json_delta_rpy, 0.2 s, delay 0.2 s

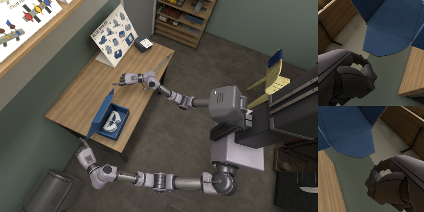R 747 -268 949, 82 -1 -57, 45 62 64, 0, tips 33 78 94, 26 110 122, 5 40 64, -11 38 59, -27 37 54. L 804 234 949, 80 -18 -57, -31 70 -64, 0, tips 33 -78 94, 26 -110 121, 5 -40 64, -11 -37 59, -27 -37 54. Base. Camera 421 304 1940, 1 -43 -90, -97 -24 10

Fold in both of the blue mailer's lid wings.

{"right": {"position": {"x": 0.4, "y": 5.1, "z": 0.1}}}
